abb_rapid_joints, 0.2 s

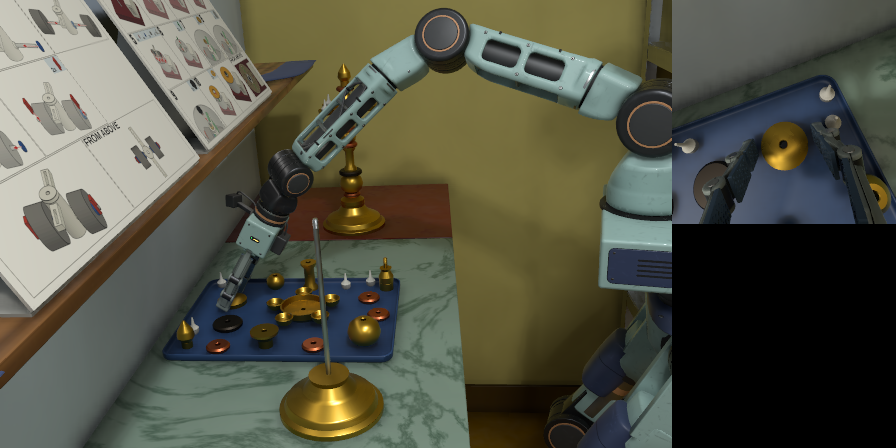R joints 8 66 28 74 -62 23 44, 769 99 29, 50 6 -86, 12 -99 0, 70. Torso joints 364. Base. Camera 110 1185 630, 34 -87 -36, -94 -34 -7
MoveAbsJ [8.4,65.7,27.7,73.6,-62.0,22.5,44.1], vmax, fine, tool0;
g_MoveTo 69.6;
Set_torso [364.0];
Set_base [0.0,0.0,0.0];

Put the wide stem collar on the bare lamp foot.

MoveAbsJ [8.1,66.1,27.2,73.4,-62.5,21.9,44.8], vmax, fine, tool0;
Set_torso [364.8];
